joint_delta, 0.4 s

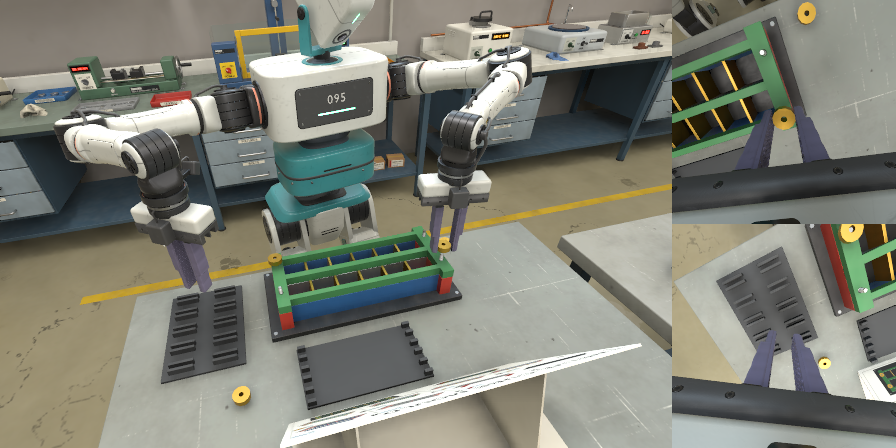R joints 107 77 -96 106 -84 98 -108, 409 -410 982, 1 0 -100, 68 73 0, 23. L joints 105 23 -104 87 104 -83 41, 492 90 947, 0 0 -100, 36 93 0, 30. Torso joints 345. Base. Camera 976 -356 1464, -75 31 -59, 41 91 -4

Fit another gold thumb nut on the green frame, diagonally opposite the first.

R500501500500500500499500 L498497499498499500504470 B500500500
